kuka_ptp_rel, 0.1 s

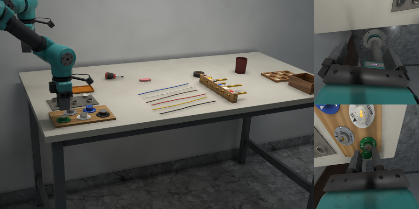R joints -20 56 84 -25 50 22, 701 -40 70, -1 0 -100, 27 -96 0, 27. L joints -7 21 115 -26 50 25, 538 282 214, 0 0 -100, 0 -100 0, 94. Camera 833 -1523 674, 14 92 -38, 99 -14 4

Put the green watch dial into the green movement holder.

R: PTP_REL {A1 0.04, A2 -0.05, A3 0.02, A4 0.00, A5 0.01, A6 -0.05}
R: GRIP(20.9)
